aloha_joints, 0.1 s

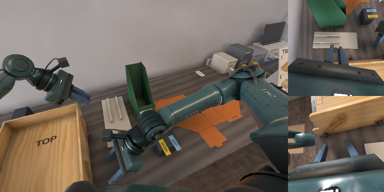R joints 73 44 -101 132 -117 43 2, 291 -1 52, 1 63 -77, 100 0 1, 55. L joints 70 26 -62 78 99 -76 118, 531 18 153, -6 -65 -76, -96 24 -14, 15. Torso joints 343. Base. Head -23 42. Camera 105 -34 498, 68 -30 -67, -40 -92 0
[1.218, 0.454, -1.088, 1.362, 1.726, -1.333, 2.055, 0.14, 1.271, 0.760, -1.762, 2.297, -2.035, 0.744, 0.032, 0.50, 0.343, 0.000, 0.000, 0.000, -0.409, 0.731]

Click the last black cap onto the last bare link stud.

[1.205, 0.580, -1.056, 1.449, 1.785, -1.369, 1.778, 0.00, 1.378, 0.710, -1.763, 2.129, -1.787, 0.748, -0.155, 0.50, 0.344, 0.000, 0.000, 0.000, -0.409, 0.731]
